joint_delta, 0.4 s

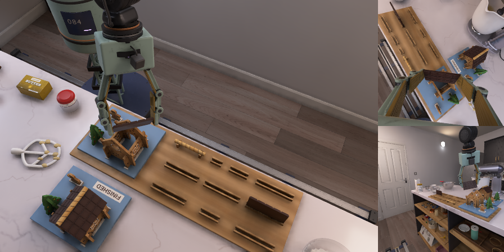R joints -26 34 114 -40 17 42, 769 290 197, 36 -4 -93, 33 -93 16, 110. Torso joints 258. Base. Camera 1246 427 892, -55 2 -84, 4 100 0

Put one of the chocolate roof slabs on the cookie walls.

R538487487743543117498
